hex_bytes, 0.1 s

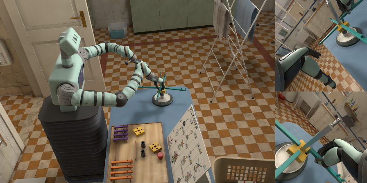R 39 1112 1442, 5 100 -3, 98 -5 -21, 7, tips 13 29 104, 19 49 105, 5 49 105. L -87 1106 1670, 0 100 0, -100 0 -2, 81, tips 13 10 103, 18 -89 104, 3 -90 105. Base. Camera 1256, -6 61 79, 99 10 0

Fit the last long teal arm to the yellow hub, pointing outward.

800800800800800800FFF800800800800800800800800800800800800800800800000800800800800800800800800800800800800
